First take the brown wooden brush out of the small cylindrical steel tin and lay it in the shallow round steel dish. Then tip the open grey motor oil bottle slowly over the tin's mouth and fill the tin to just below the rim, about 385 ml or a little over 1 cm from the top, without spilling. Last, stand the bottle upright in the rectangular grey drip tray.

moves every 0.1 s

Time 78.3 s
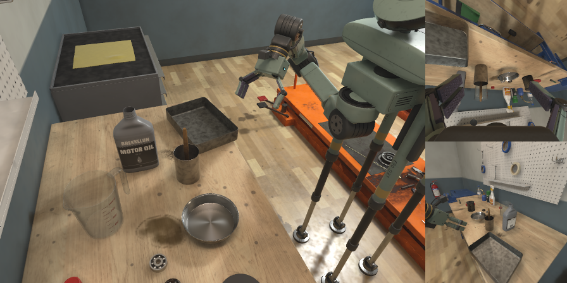C540 R535618439462574445576491435120e593629535

hold
R497499499
R493498498500499500460
R485496495501497500460
R477494493502496501460
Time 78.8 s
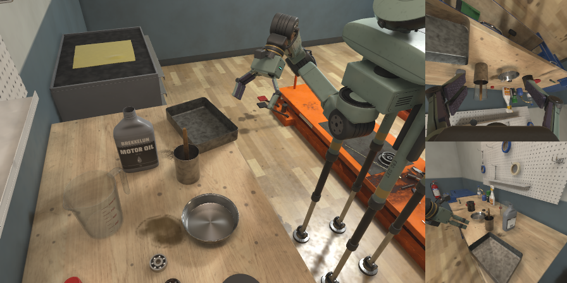C540 R532618438463575445577492436111e590628533

R467492489502495501460
R460489486503494501460
R454488482503493501462
R454488480503493502500
R455488478503494502500
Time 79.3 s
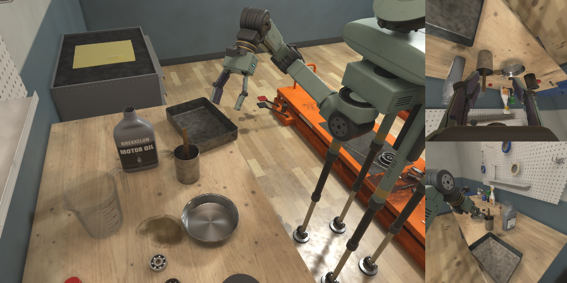C540 R509612429469577445584496447061e573620523

R456487476503494502500
R462489477502495502500
R468491480502495502500
R476494486
R484495490501498501500
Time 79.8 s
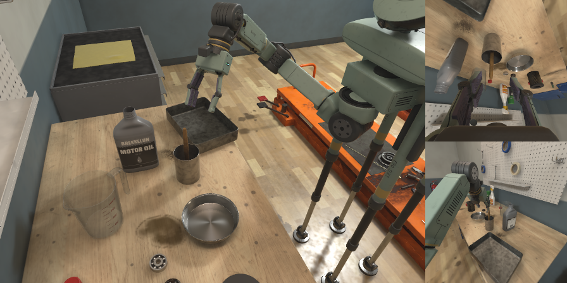C540 R493607419472579445589499454056e558613509

R492497494
hold
R499500500
hold
hold
hold
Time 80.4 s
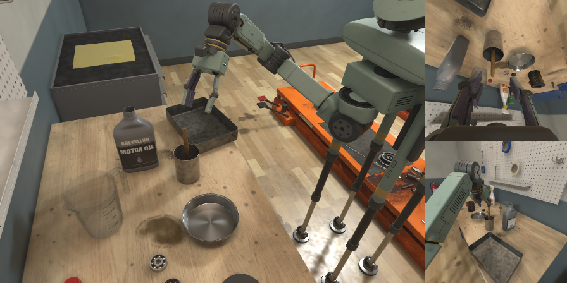C540 R491607418472579445589500454056e557612507

R498503499
R495507497
R490515493500499500500
R486521490500499500484
R485525488
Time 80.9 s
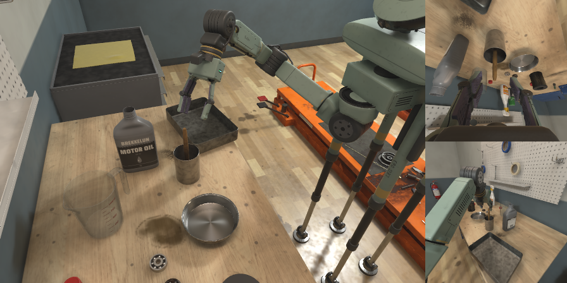C540 R487612416472579445589500455056e554614505

R486525486
R489524485
R491523484
R493518488
R495514490
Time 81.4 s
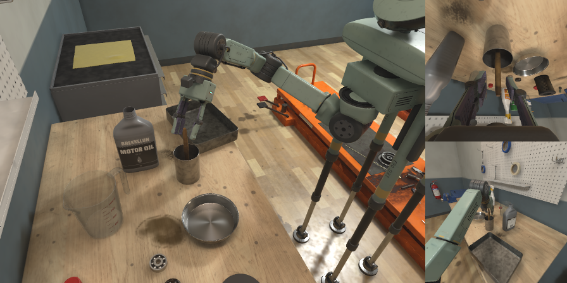C540 R482623409473579445589500455040e550619503

R496509493
R498506496
hold
hold
R500500500500500500460
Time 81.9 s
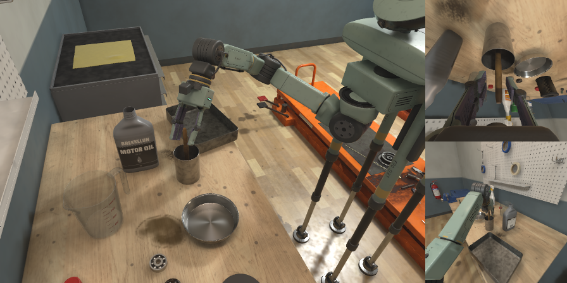C540 R481627407472579445589500455040e549621502

hold
hold
hold
hold
hold
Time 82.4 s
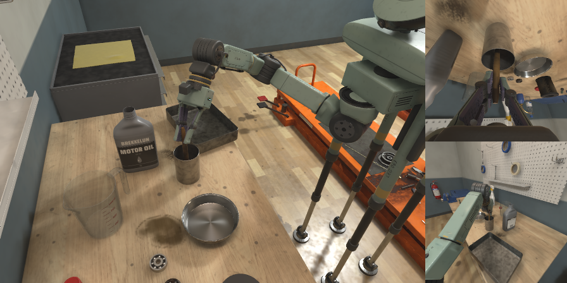C540 R481627407472579445589500455013e549621502

hold
hold
hold
hold
hold
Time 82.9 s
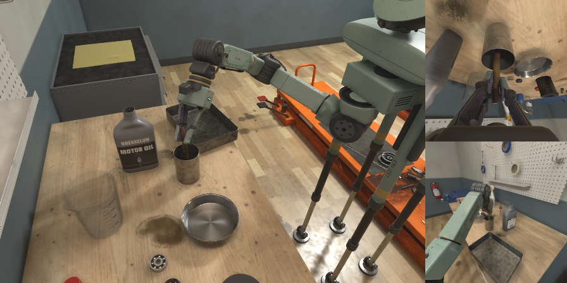C540 R481627407472579445589500455012e549621502

hold
R500495500500500501500
R501489500
R502480501500500502500
R504471501499501503500
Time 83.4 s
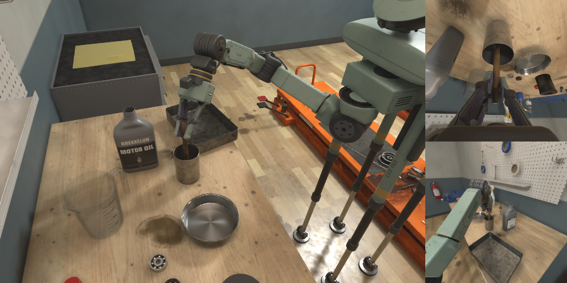C540 R481621407471578445589502455012e549618501

R506462502499501505500
R508456502498500506500
R510455501498499508500
R511457500499498509500
R513460497502496510500
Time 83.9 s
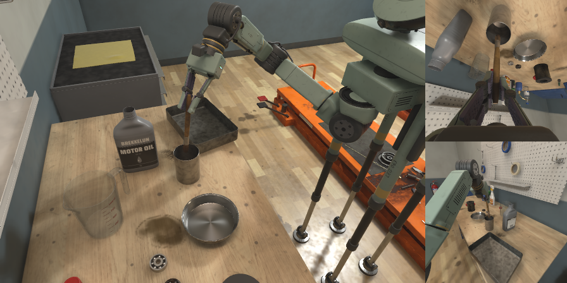C540 R486599407462572443589512456012e553609501

R514466493504493510500
R514475489507490511500e496490488
R513483486509488511500e490496484
R512492484511488510500e490497484
R512499484511488510500e490500485
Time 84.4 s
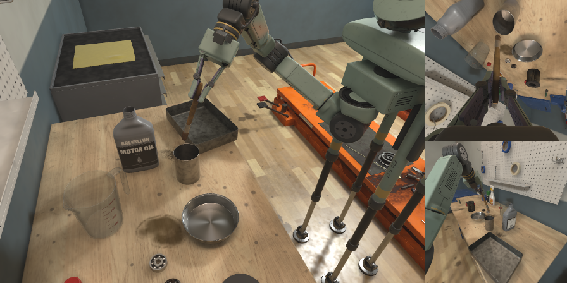C540 R493589402459573445591532474012e552604495

R513506484511488510500e488507487
R512512485511487510500e490508491
R512515484511487510500e494504494
R513516484511487510500e497501496
R514517484512487510500e497500496
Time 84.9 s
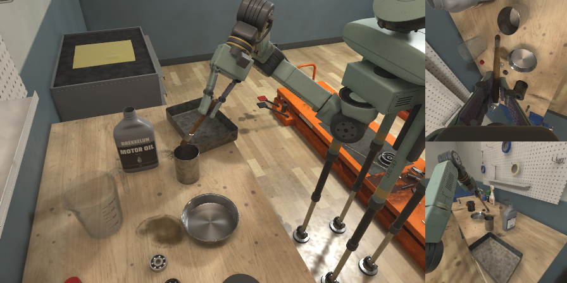C540 R500596393456575451585553505012e548606491

R513517484512488510500e497500496
R513517484511487510500
R513519484511487510500
R512520485511488510500
R512521485511488510500
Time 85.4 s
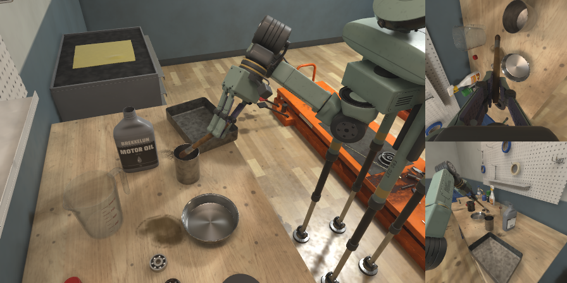C540 R506605385452576456570563534012e546606488

R512524484511487510500
R512526484511487510500
R513526485511487510500
R514526484511487510500
R513527484511488510500e493505490
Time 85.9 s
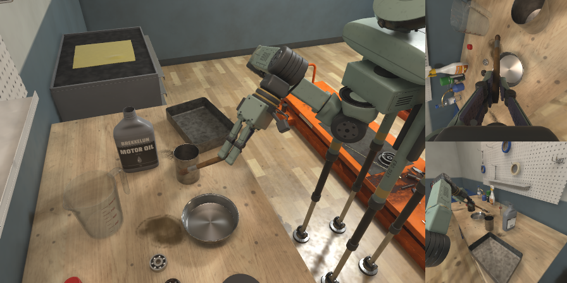C540 R513619377448575460546565561012e545607486

R512526484511488510500e487514486
R512527484511487510500e487514485
R513526484511487510500e492506487
R513526485511488510500
R512524485511488510500
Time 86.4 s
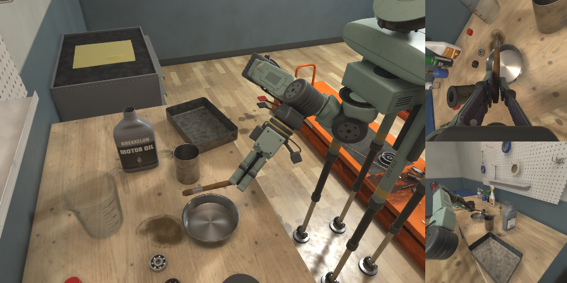C540 R520632369443573462519557580012e540611479

R510522487510489509500
R509519489508491507500
R507513492505494505500
R504508495503496503500
R502504498
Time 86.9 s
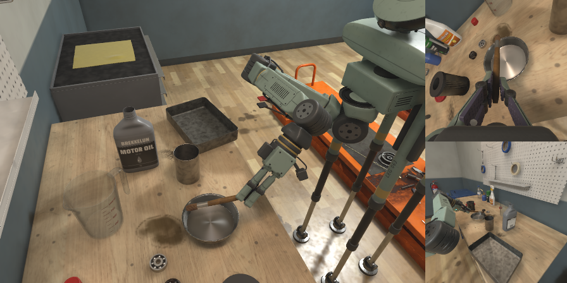C540 R523640364440571463503549587012e539609474

R501501499501499500500
hold
hold
R502503500
R503507500
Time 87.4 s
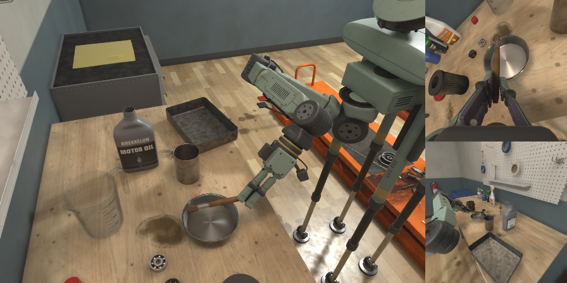C540 R523640364440571463503548588012e539609474

R505512500
R505516500
R504519500
R502520500
R501516500
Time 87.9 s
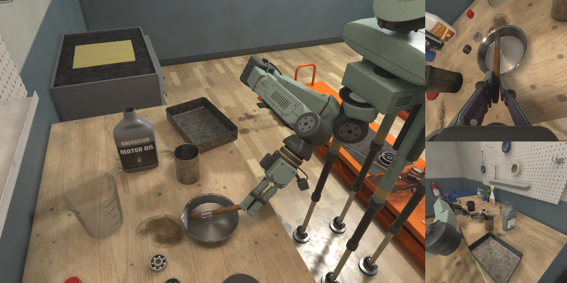C540 R525649364440571463503548588012e538612474

R500511500
R500507500
R500504500500500500528
hold
hold
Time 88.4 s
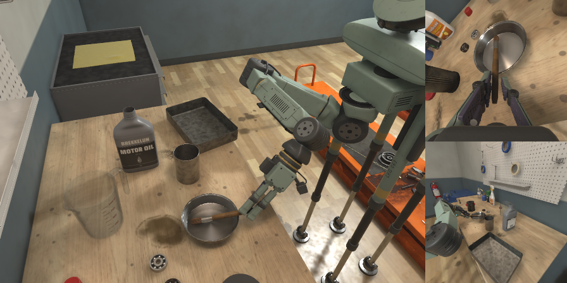C540 R525652364440571463503548587024e538613474

hold
hold
hold
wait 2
R501497501
R503493502
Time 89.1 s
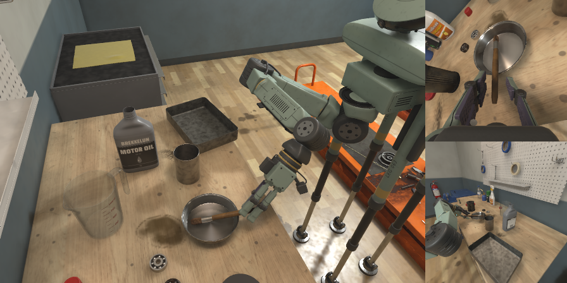C540 R525652364440571463503548587040e538613474

R506486504
R508479505e503494503
R509473507e502497503
R507470511501500501540e498506502
R500471516502499502540e500506507
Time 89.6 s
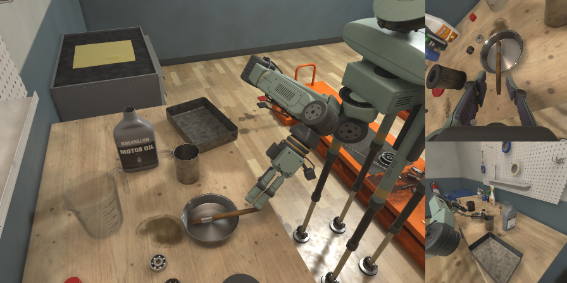C540 R529642367440571463503548587040e539612476

R490474520504498504540e505501515
R477477526505498506540e510498524
R468478531507498508540e512500529
R462481535507498509540e513504531
R460484536508497510536
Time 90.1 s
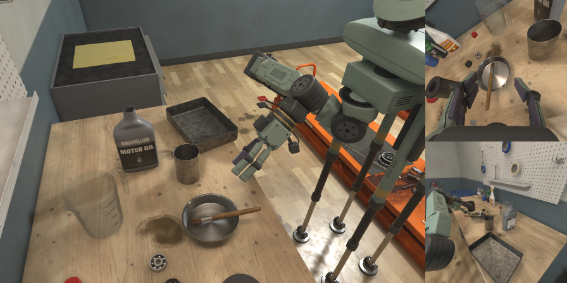C540 R517628382434567467494539592078e543613488

R458487537508497510500
R457490538509497510500
R458493538509497510500
R457495539509497511500
R458498538508497510500e514517525
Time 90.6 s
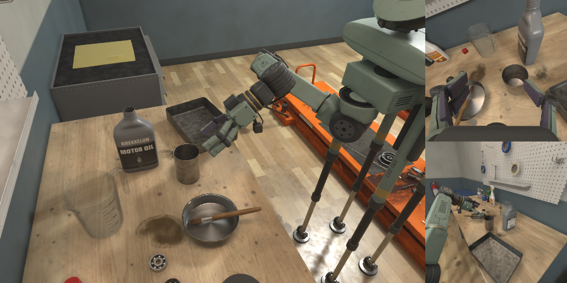C540 R495623401424559472483523596105e551617503

R458501537508497510500e513519523
R458505537508497510500e513519521
R459507536508497510500e513518520
R464507533507497509500e511517516
R470506527506498508500
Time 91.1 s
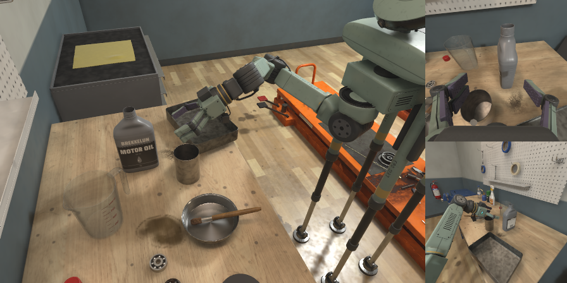C540 R474626419417549475475506597105e557627513

R479505519504499506500
R487503511502499503500
R494502506501500501500
hold
hold
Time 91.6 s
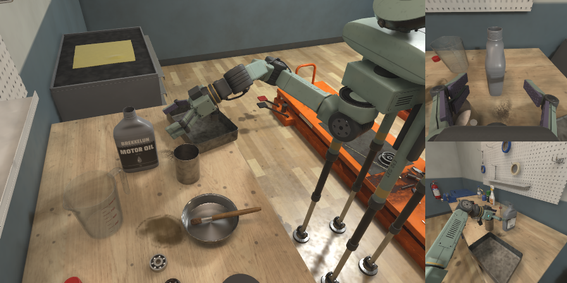C540 R467627425414546476473501596105e559629516

hold
hold
R496503498
R491507497500500500480
R483513495
R476518493501500501500
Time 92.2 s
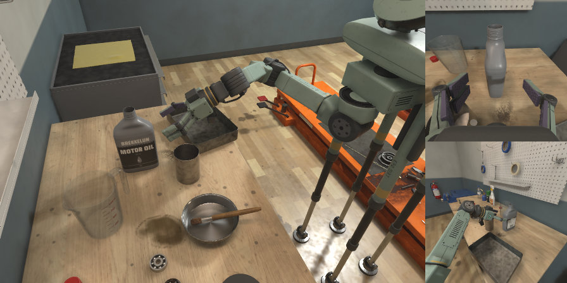C540 R464630424414546476473501596100e557631514

R471520491
R470521491
R470520492e484514485
R472518492
R477514494
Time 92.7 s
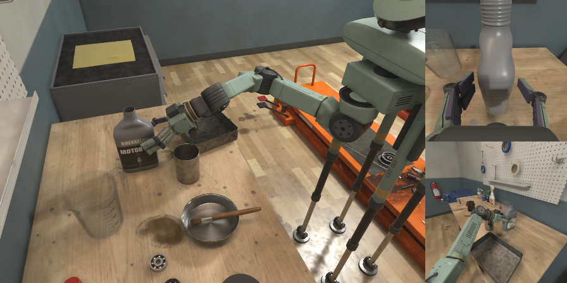C540 R449640420414545476473499596085e549636507

R482510495
R488507497
R493503499
R497501499
hold
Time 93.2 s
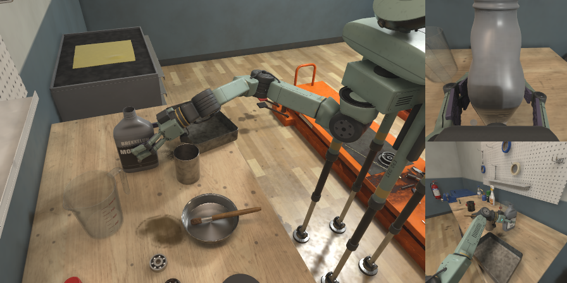C540 R443643418414545476473499596085e547638504

hold
R500500500500499500465
hold
hold
hold
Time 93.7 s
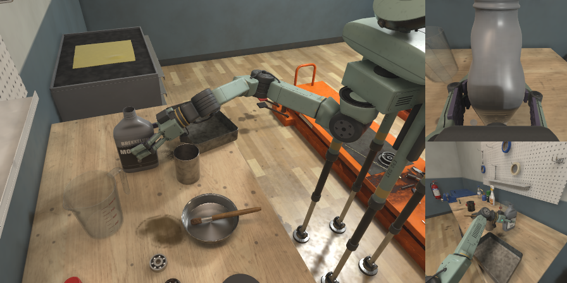C540 R443643418414545476472499596073e547638504

hold
hold
hold
hold
hold
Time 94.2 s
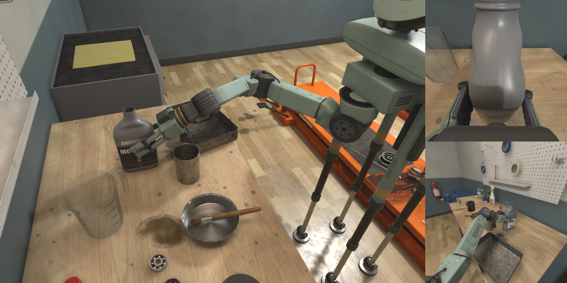C540 R443643418414545476472500596056e547638504

hold
R500496501
R500490501500501499500
R500479501
R501471499
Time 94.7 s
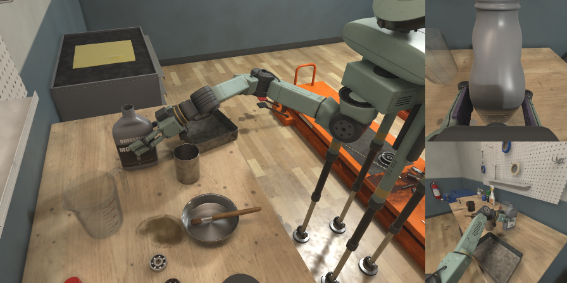C540 R442641418415546476473500596055e547635503

R502473500
R501481501
R501490501
hold
hold
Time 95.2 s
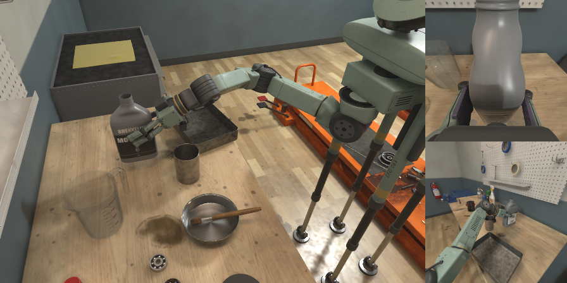C540 R443632418415546476473500596055e547631502

R504496502501501501500
R508493504502502501500
R515487508505503501500
R522483511508503501500
R530480514511504502500e513480509
